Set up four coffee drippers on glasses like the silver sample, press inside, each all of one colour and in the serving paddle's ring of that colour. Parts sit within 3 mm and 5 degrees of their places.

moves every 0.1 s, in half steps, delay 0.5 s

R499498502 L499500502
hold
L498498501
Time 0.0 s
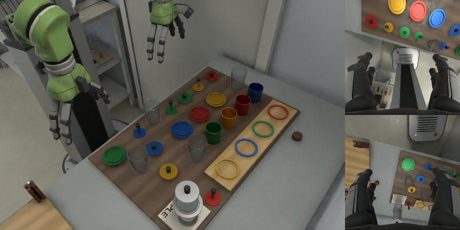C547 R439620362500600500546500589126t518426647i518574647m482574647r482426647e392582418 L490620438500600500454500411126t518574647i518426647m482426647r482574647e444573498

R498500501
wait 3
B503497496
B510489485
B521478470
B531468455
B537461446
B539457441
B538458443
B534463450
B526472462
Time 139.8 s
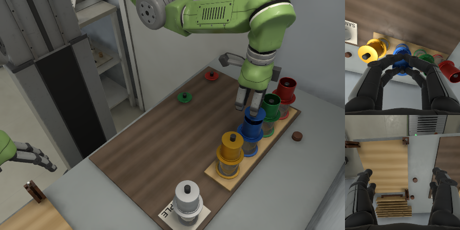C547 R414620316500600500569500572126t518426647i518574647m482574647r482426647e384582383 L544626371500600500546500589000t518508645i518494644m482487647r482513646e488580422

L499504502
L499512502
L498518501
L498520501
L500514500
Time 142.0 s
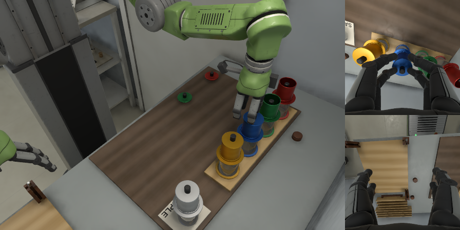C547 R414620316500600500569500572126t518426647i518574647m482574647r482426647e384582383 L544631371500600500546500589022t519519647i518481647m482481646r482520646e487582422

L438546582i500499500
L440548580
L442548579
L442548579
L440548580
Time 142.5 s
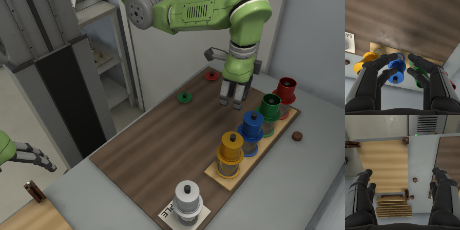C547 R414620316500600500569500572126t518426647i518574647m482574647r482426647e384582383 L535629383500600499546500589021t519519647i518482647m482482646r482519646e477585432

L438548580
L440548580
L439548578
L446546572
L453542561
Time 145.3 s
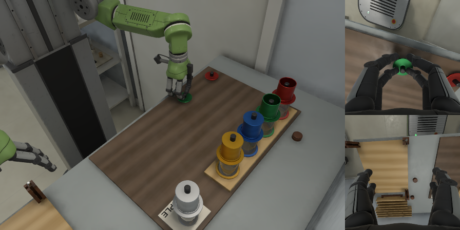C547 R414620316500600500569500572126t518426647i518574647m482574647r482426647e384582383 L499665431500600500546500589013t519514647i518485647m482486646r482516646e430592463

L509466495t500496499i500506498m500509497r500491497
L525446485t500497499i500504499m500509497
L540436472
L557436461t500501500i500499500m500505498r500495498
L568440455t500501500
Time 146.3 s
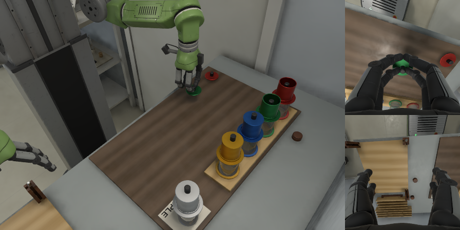C547 R414620316500600500569500572126t518426647i518574647m482574647r482426647e384582383 L509651424500600500546500589000t519508645i518494645m482488647r482514646e438593460

L573450450
L573450450
L573450452t500498498i500504498m500509496r500491497
L575450451t500498498
L573456452
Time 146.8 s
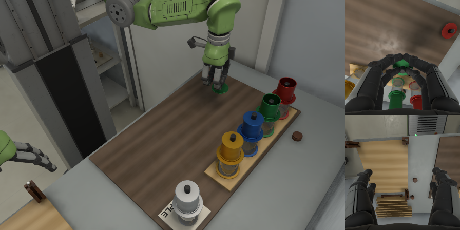C547 R414620316500600500569500572126t518426647i518574647m482574647r482426647e384582383 L527639412500600500546500589000t519507645i518494645m482488647r482514646e461592448

L568472453t500501500i500500501m500505498r500495498
L561492459
L538512474
L516522489t500497499i500503498m500509497r500491497
L499518498
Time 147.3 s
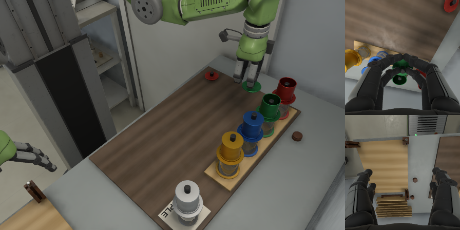C547 R414620316500600500569500572126t518426647i518574647m482574647r482426647e384582383 L549625397500600500546500589000t519507645i518494644m482488646r482514646e483583435

Li500503498
Lt500500501i500499500m500505498r500495498
L499498502
hold
Lt500498499i500504499m500509497r500491497
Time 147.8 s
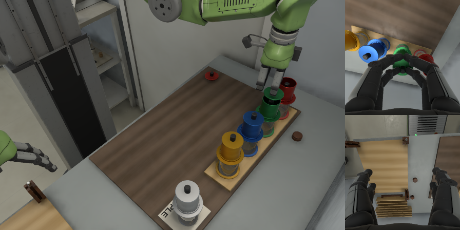C547 R414620316500600500569500572126t518426647i518574647m482574647r482426647e384582383 L560626389499600500546500589000t519508645i518494645m482488646r482514646e495578427

hold
hold
L498506501t500501500i500499500m500505498r500495498
L498516499i500499500
L498520499
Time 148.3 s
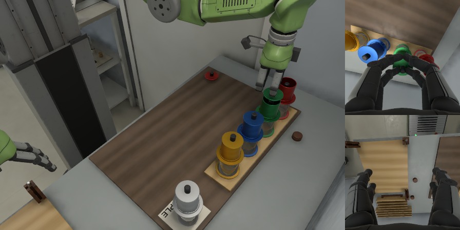C547 R414620316500600500569500572126t518426647i518574647m482574647r482426647e384582383 L560626389500600500546500589000t519508646i518493645m482488647r482514646e495578428

L498518501t500498499i500502499m500507497r500493498
L500510500t500501500i500499500m500504498r500495498
L498506501t500507501i500493502m500498500r500501500
Lt500511501i500488502m500493500r500504500
Lt500509501i500489502m500493500r500505500
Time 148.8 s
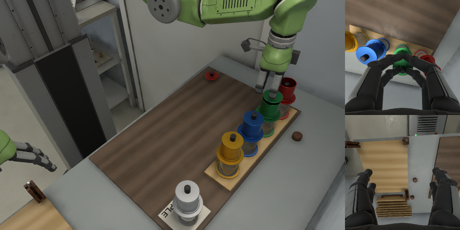C547 R414620316500600500569500572126t518426647i518574647m482574647r482426647e384582383 L560628389500600500546500589000t519508645i518493645m482488647r482514646e495579428

Lm500494500
Lm500497500
L499496502m500499500
L497482505
L493468512i500501500
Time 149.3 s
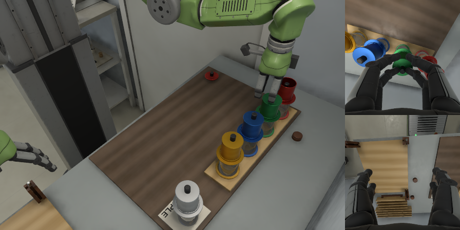C547 R414620316500600500569500572126t518426647i518574647m482574647r482426647e384582383 L560631388500600500546500589014t519516646i518486646m482485646r482516646e495580428

L479470537i500501500m500501500r500499500
L466484564i500501500
L459508581i500499500
L458530587i500499500
L459542589
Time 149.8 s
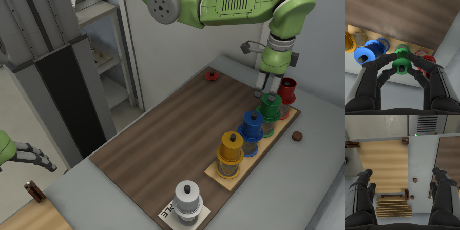C547 R414620316500600500569500572126t518426647i518574647m482574647r482426647e384582383 L560628389500600500546500589021t519519646i518481647m482481646r482519646e494579428

L460544586
L457544583
L457544583
L458546585
L458546585
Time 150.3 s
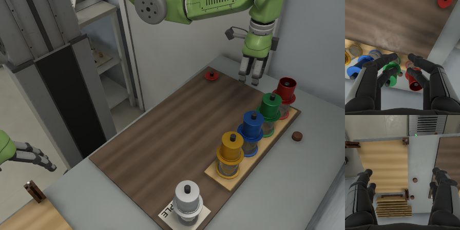C547 R414620316500600500569500572126t518426647i518574647m482574647r482426647e384582383 L552628405500600499546500589021t519519646i518482647m482482646r482518646e485584437

L458544585
L458544585
L458544585
L459544583
L463542575
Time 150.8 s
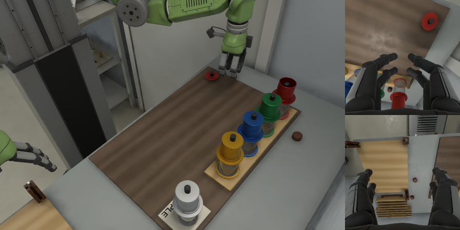C547 R414620316500600500569500572126t518426647i518574647m482574647r482426647e384582383 L541642429500600499546500589022t519519646i518481647m482482646r482518646e469591448

L467540566
L476532546
L485524527
L493512512
L497504505
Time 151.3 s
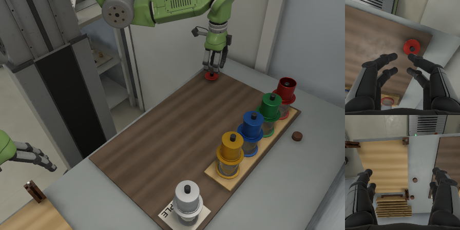C547 R414620316500600500569500572126t518426647i518574647m482574647r482426647e385582383 L531653452500600499546501589022t519519646i518481647m482482646r482518646e455594452

hold
hold
hold
L500514500
L500528500t500498500i500503500m500502500r500498500
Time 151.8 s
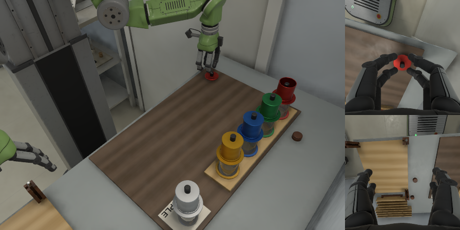C547 R414620316500600500569500572126t518426647i518574647m482574647r482426647e384582383 L526660460500600500546500589022t519519646i518481647m482482646r482518646e450595451

L498528501t500495500i500505500m500505500r500496500
L500518500i500505500
Lt500495500i500505500m500505500r500496500
Lt500495500i500505500m500505500r500496500
Li500505500r500496500
Lt500499499i500504498m500504498r500497498
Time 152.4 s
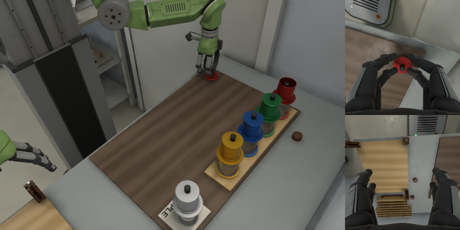C547 R414620316500600500569500572126t518426647i518574647m482574647r482426647e384582383 L526663460500600500546500589021t519518646i518481647m482482646r482518646e450595452

L498498501t500497498i500507497m500508497r500492497
L498484501m500508496
L501464498i500504498
L513442486
L525430472i500501499
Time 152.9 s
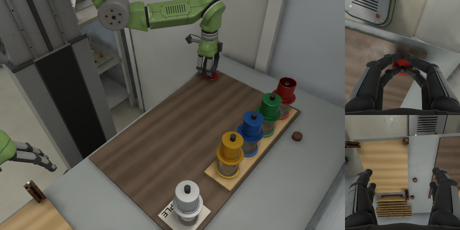C547 R414620316500600500569500572126t518426647i518574647m482574647r482426647e384582383 L526665460500600500546500589005t519510646i518489647m482487647r482514647e450596452

L542430457
L553436445
L561446437
L562452434
L564454434
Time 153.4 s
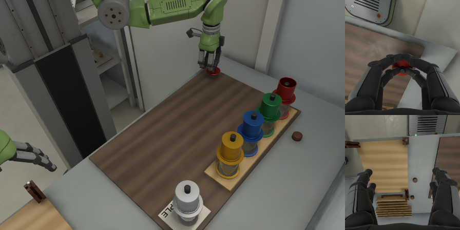C547 R414620316500600500569500572126t518426647i518574647m482574647r482426647e384582383 L528657458500600500546500589000t519509645i518494644m482488646r482514646e451595452

L562454434
L562454434
L562454432
L562454432
L560454435
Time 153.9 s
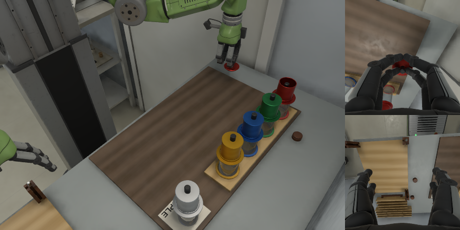C547 R414620316500600500569500572126t518426647i518574647m482574647r482426647e384582383 L543642443500600500546500589000t519508645i518494644m482488646r482514646e465592451

L562456434
L562460432
L558470435
L550486444
L533504463
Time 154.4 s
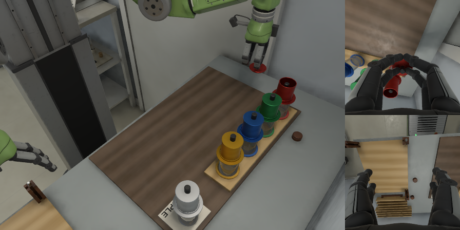C547 R414620316500600500569500572126t518426647i518574647m482574647r482426647e384582383 L560630424500600500546500589000t519508645i518494644m482488646r482514646e485585444

L516516483
L501514498
L499504502
L497500503
hold
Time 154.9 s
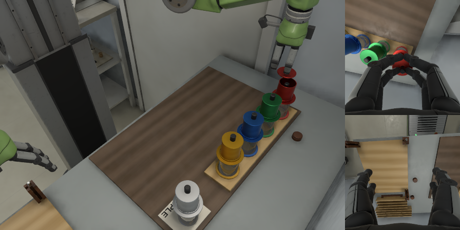C547 R414620316500600500569500572126t518426647i518574647m482574647r482426647e384582383 L575623408499600500546500589000t519508645i518494644m482488646r482514646e503575434

hold
hold
hold
hold
L496496501
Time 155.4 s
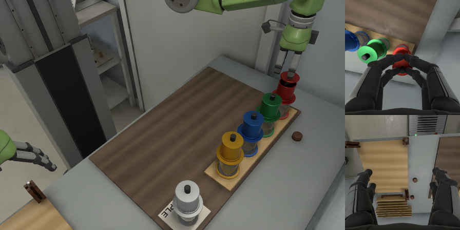C547 R414620316500600500569500572126t518426647i518574647m482574647r482426647e384582383 L576626407500600500546500589000t519508645i518494644m482488646r482514646e505575433

hold
L496498501
hold
hold
hold
hold
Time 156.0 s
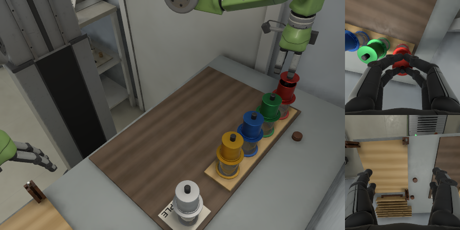C547 R414620316500600500569500572126t518426647i518574647m482574647r482426647e384582383 L576626407500600500546500589000t519508645i518494644m482488646r482514646e505575433

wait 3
L498506501
L498514499
L498520499
L498518501
L498510501
hold
L498500501t500502500i500498500m500504498r500496498
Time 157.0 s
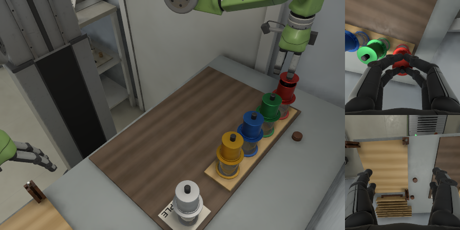C547 R414620316500600500569500572126t518426647i518574647m482574647r482426647e384582383 L576626407500600500546500589000t519508645i518494644m482488646r482514646e504575433

Lt500507501i500492502m500498500r500501499
Lt500510502i500488503m500494501r500505501
Li500489503m500493501r500505501
Li500493501r500505501
Lm500497500r500502500
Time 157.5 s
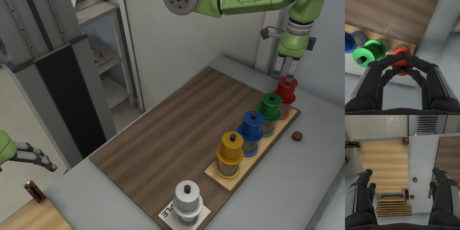C547 R414620316500600500569500572126t518426647i518574647m482574647r482426647e384582383 L576630406500600500546500589000t519508645i518494644m482488646r482514646e504576433

hold
Li500499500
hold
hold
L490488503
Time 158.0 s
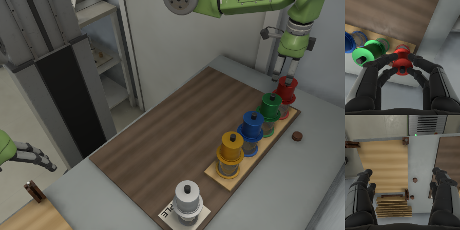C547 R414620316500600500569500572126t518426647i518574647m482574647r482426647e384582383 L576630406500600500546500589020t519518647i518483647m482482647r482518647e504576433

L482476503t500503500i500497500m500498500r500502500
L462468507t500508500i500492500m500492500r500508500
L445466510t500513500i500487500m500487500r500513500
L429472514t500517500i500483500m500483500r500517500
L423476514e440508517
L421482515
L419484515
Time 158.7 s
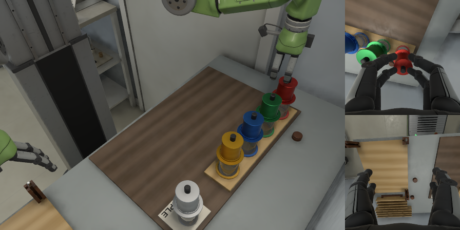C547 R414620316500600500569500572126t518426647i518574647m482574647r482426647e384582383 L574627407500600500546500589024t519520647i518480647m482480647r482520647e503577434

L418486513
L420488513e433490521
L427492513e434480523
L433494513e442480521
L451498510e459490516
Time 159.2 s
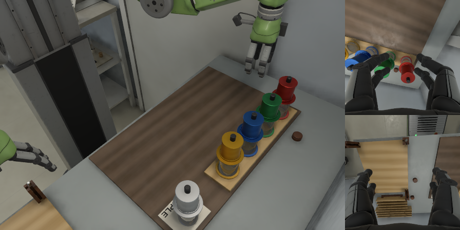C547 R414620316500600500569500572126t518426647i518574647m482574647r482426647e384582383 L556621410501600500546500589059t519538647i518463647m482463647r482537647e488580438

L471504506
L487506504
hold
hold
hold
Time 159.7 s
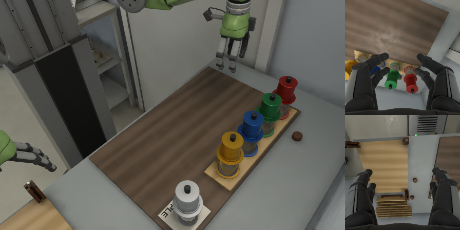C547 R414620316500600500569500572126t518426647i518574647m482574647r482426647e384582383 L537618413501600500546500589060t519538647i518462646m482462647r482537647e471579444

hold
hold
hold
L498498501
hold
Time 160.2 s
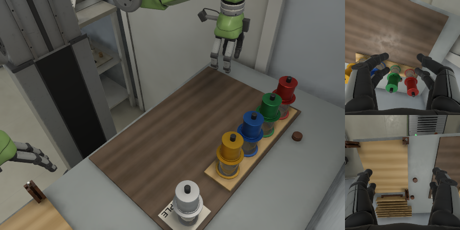C547 R414620316500600500569500572126t518426647i518574647m482574647r482426647e384582383 L534619414500600500546500589060t519538647i518462646m482462647r482537647e467579446

hold
hold
hold
hold
hold
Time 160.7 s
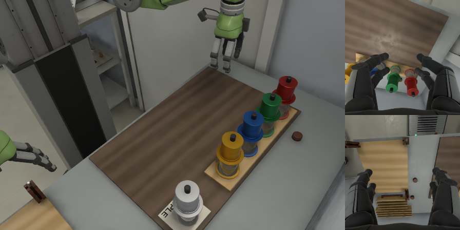C547 R414620316500600500569500572126t518426647i518574647m482574647r482426647e384582383 L534619414500600500546500589060t519538647i518462646m482462647r482537647e467578445

hold
hold
hold
hold
hold
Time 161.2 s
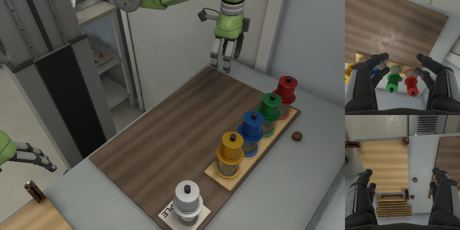C547 R414620316500600500569500572126t518426647i518574647m482574647r482426647e384582383 L534619414500600500546500589060t519538647i518462646m482462647r482537647e467578445

done
